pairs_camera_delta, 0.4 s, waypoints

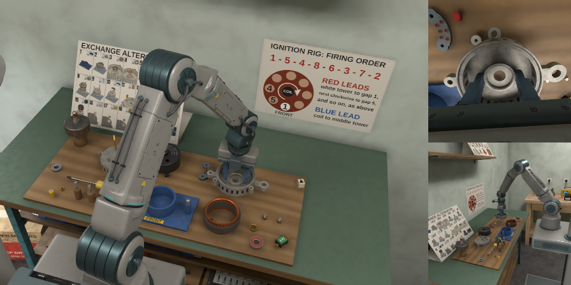R 65 106 1363, -4 74 67, 96 20 -17, 50. Base. Camera 1087, 4 -74 -67

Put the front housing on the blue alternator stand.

position x=-154 y=+2 z=-46 rotation rx=-0.1 ry=-0.2 rz=+0.1 grip=-11 | base forward=+0 left=+0 turn_left=+0.0
